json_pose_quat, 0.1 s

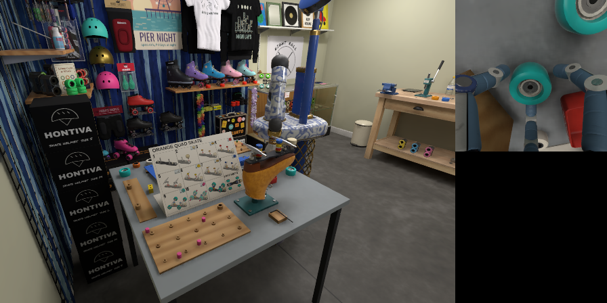R 277 324 787, 0 0 -100, 70 72 0, 68, tips 0 -41 147, 37 21 147, -37 21 147. Base. Camera 1003 1356 1424, -36 -84 -40, -92 40 0
{"arm": {"position": [0.277, 0.324, 0.787], "rotation": [0.000, -0.375, -0.927, 0.001], "gripper": 0.068, "thumb": [0.000, -0.041, 0.147], "index": [0.037, 0.021, 0.147], "middle": [-0.037, 0.021, 0.147]}, "base": [0.000, 0.000, 0.000]}

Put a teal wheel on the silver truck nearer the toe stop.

{"arm": {"gripper": 0.058, "thumb": [0.000, -0.035, 0.147], "index": [0.033, 0.018, 0.147], "middle": [-0.033, 0.018, 0.147]}}
